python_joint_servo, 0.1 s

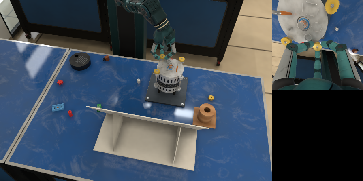R joints -42 9 106 19 -80 152, 355 294 176, 0 0 -100, -30 -95 0, 24, tips 0 -21 151, 17 10 151, -17 10 152. Torso joints 826. Base. Camera 1214 387 981, -61 -16 -78, -24 97 -1
arm.servo_j([-0.730, 0.159, 1.845, 0.338, -1.390, 2.653])
arm.gripper.move(0.024)
arm.move_thumb(0.000, -0.021, 0.151)
arm.move_index(0.017, 0.010, 0.151)
arm.move_middle(-0.017, 0.010, 0.152)
torso.move(0.826)
base.move(0.000, 0.000, 0.000)

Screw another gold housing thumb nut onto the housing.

arm.servo_j([-0.665, 0.228, 1.748, 0.604, -1.602, 2.186])
arm.gripper.move(0.023)
arm.move_index(0.017, 0.009, 0.151)
arm.move_middle(-0.017, 0.009, 0.151)
